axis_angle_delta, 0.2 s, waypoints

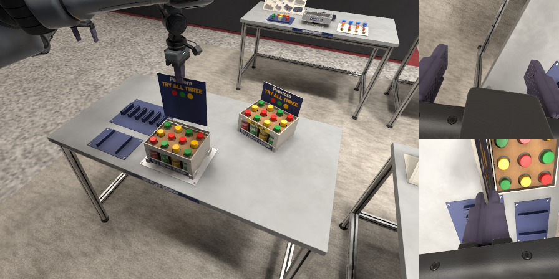R 401 -351 339, 1 -3 -100, -99 -12 0, 2. L 576 392 284, 7 0 -100, 32 -95 2, 94. Base. Camera -284 -867 826, 63 36 -68, 50 -87 1

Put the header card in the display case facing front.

right position: -0.1 -1.0 -0.8; rotation: -0.06 -0.04 -1.00 2.1; gripper: 0.0
left position: 0.0 0.0 0.0
base: 0.0 0.0 0.0
